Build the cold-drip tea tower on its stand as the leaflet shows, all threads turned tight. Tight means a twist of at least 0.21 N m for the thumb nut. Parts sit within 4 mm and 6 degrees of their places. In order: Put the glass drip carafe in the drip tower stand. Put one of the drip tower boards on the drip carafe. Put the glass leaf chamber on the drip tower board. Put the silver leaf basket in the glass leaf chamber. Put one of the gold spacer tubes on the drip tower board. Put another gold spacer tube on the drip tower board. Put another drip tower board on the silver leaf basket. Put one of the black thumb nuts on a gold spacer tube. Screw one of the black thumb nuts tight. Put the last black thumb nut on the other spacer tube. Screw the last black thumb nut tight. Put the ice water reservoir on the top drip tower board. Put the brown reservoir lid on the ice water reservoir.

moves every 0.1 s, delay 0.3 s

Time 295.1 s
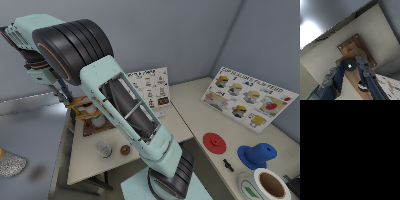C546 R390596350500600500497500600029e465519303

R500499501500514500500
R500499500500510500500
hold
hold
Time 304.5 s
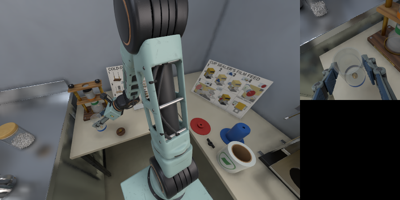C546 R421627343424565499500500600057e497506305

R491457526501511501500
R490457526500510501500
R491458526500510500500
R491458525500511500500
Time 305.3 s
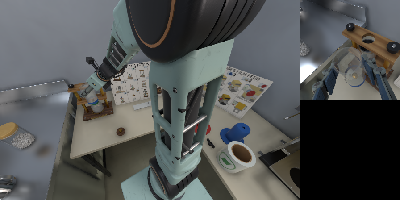C546 R412590365428566522530500595057e506500286

R475485530500512500500
R474498526500510501500
R478505518501507501500
R487507509501504501500
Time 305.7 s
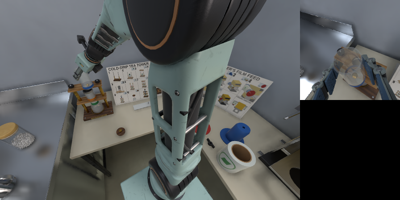C546 R406573377433565534546500589057e504500287

R495504503
hold
hold
hold
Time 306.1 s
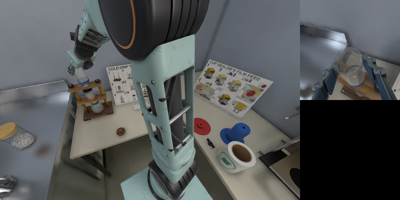C546 R397574385437565542555500584057e497503293

R500501499
R500503499
R499505498
R499506499
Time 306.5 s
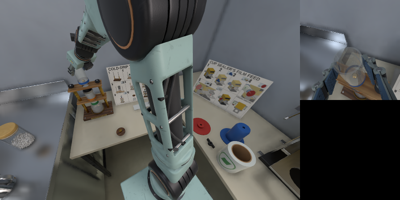C546 R397575386436565542555500583057e497503293

R500505499
R500505500
R500505500
R500506500
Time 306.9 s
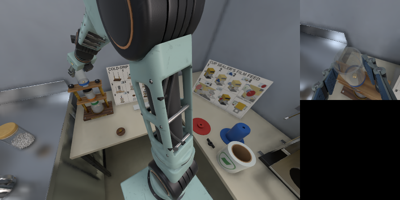C546 R396577385437565542555500583057e497503294

R500505499
R500505499
R501504500
hold
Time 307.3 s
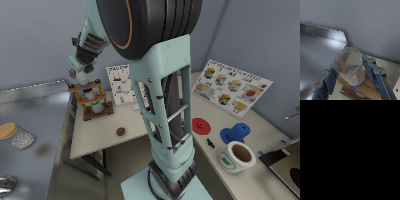C546 R396579385436565542555500583057e496503294

hold
R500500500500500500500
hold
R500500500500500499500
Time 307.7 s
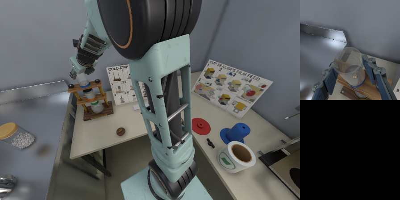C546 R396580385436564542555501583057e496503295

hold
hold
hold
R500500500500500500521
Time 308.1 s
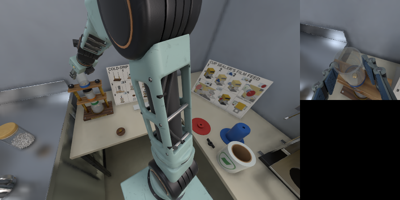C546 R396580385436564542555500583057e496503295

hold
R500500500500500499500
hold
hold
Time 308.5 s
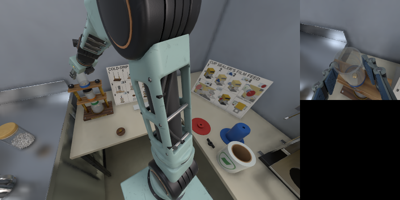C546 R396580385436564542555500583057e496503295

hold
R501500500
R508496495500499500500
R517493488500498500500
R528496480500496500500
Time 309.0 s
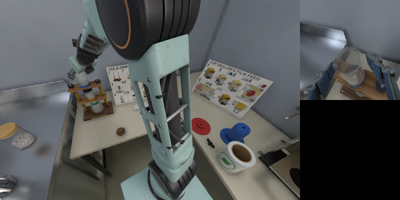C546 R396580385437565542555500583078e496503295

R536505474499493500500
R537518475499491500500
R534531476500490500500
R530539478500490499500
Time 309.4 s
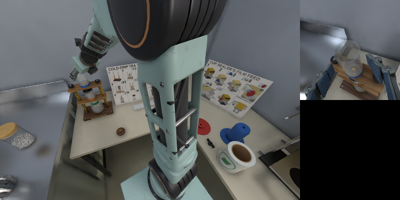C546 R404579380435565540553500585078e502501289

R529541478499489499500
R529541479499489499500
R530541479499490499500
R530541478499490499500
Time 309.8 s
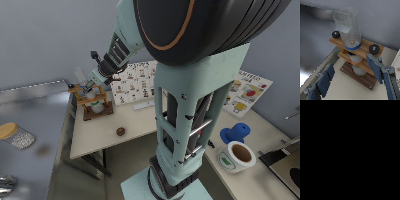C546 R419590370431565531541500591078e508500284

R530541478500490500500
R529541479500490500500
R529541479499489499500
R528540480499490499500
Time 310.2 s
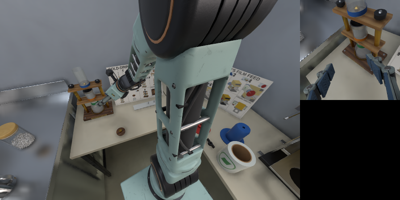C546 R432608361427566520526500597078e507501289

R530541479500490499500
R529539479500490499500
R527537480499490499500
R521530484499492499500
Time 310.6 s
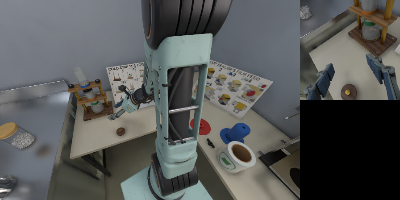C546 R445626352425566508511500599078e506504302

R516522488500495499500
R509512494500497499500
hold
R500500500
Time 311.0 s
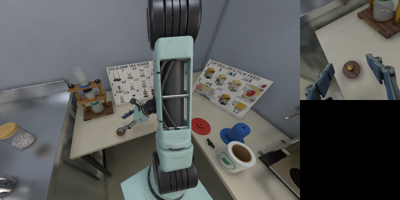C546 R457642344425566498498500600078e507511319

hold
R499501500500500500468
R495507501
R489513502
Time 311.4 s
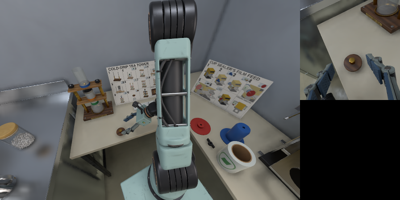C546 R459645343425566496495500600078e508513322

R485516501
R485516501
R486515500
R488512500
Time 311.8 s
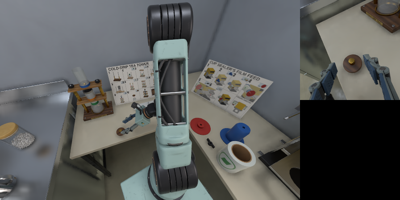C546 R457648343425566496495500600059e506516325

R493507500
R497502500
hold
R500500500
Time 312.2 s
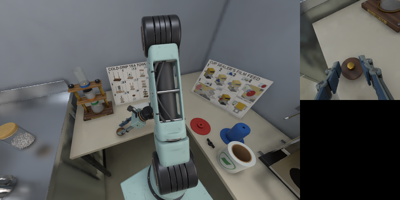C546 R450654343425566496495500600046e503521332

R501500500
R505495500
R511489500
R516484500
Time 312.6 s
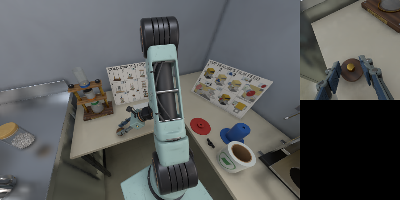C546 R450655343425566496495500600046e502521332

R519480500
R517482500
R513487500
R507493500
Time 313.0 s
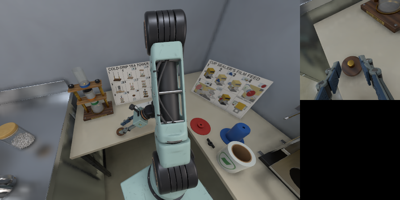C546 R455649343425566496495500600046e505518328

hold
hold
hold
R493508501
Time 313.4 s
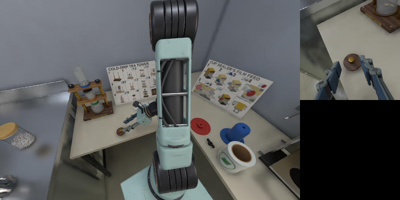C546 R460644343425566496495500600046e508513322

R486515501
R483517501
R484516500
R486515499
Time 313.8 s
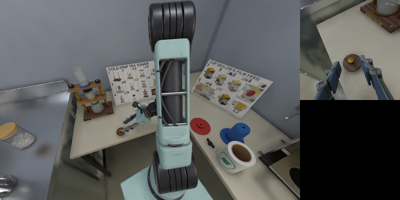C546 R458647343425566496495500600046e507514324

R487513499
R493507500
R498502500
R500500500
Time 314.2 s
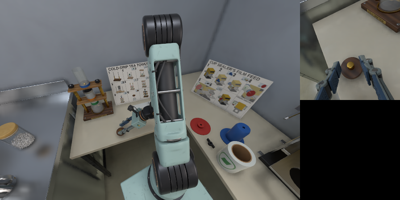C546 R451654343425566496495500600046e504520331

hold
R501499500
R505494500
R511489500
R517483500
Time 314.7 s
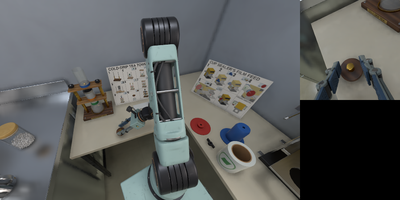C546 R450655343425566496495500600046e502521332

R520480500
R517482500
R512487500
R506493500
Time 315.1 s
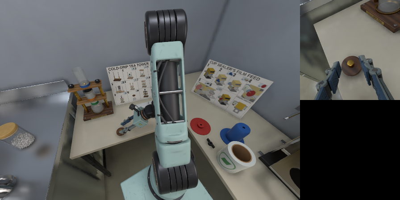C546 R455649343425566496495500600046e505517328

hold
hold
hold
R494508500
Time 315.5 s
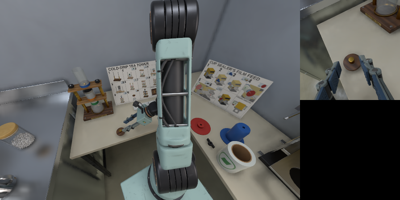C546 R460644343425566496495500600046e508513322

R487515500
R483518500
R484516500
R485515500
R487513500
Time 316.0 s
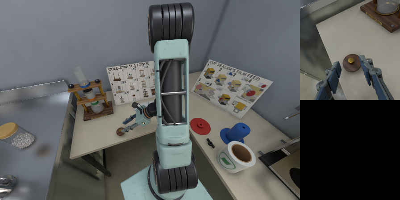C546 R457648343425566496495500600046e507516325

R493507499
R498502499
hold
hold
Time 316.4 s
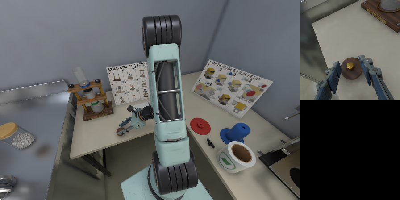C546 R450654343425566496495500600046e503521332

R505494501
R511488501
R517483500
R520480500
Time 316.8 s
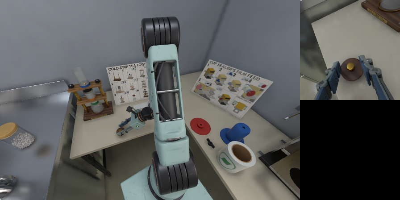C546 R450655343425566496495500600046e503521332

R517482500
R512487500
R506494500
hold
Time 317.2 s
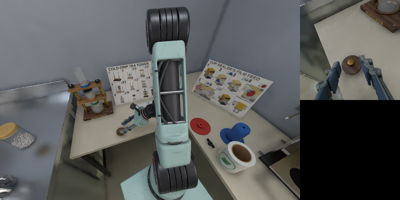C546 R457648343425566496495500600046e507516326

hold
R493507500
R486514500
R483517500
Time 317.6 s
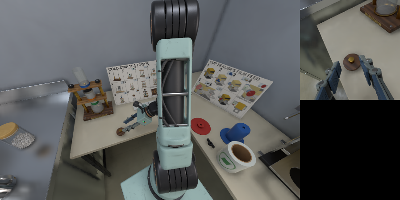C546 R460644343425566496495500600046e508513322

R484517500
R485515500
R487513500
R493507500
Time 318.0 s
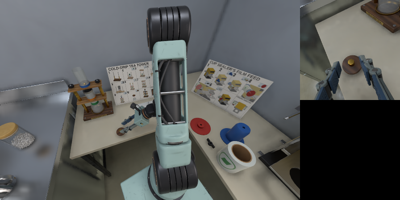C546 R455649343425566496495500600046e506517327

hold
R500500500
hold
R501499500
